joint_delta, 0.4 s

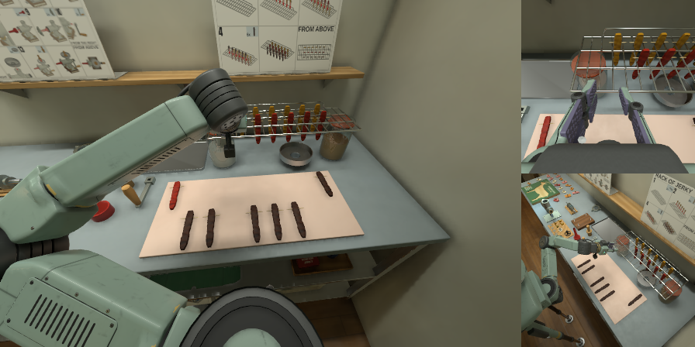R joints -71 99 54 131 106 87 119, 710 26 222, 79 1 -62, 0 -100 -1, 38. Torso joints 561. Base. Head -6 43. Camera 238 -9 476, 73 -8 -68, -11 -99 0

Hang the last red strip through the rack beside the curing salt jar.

R419460500404343577684500 B500500500
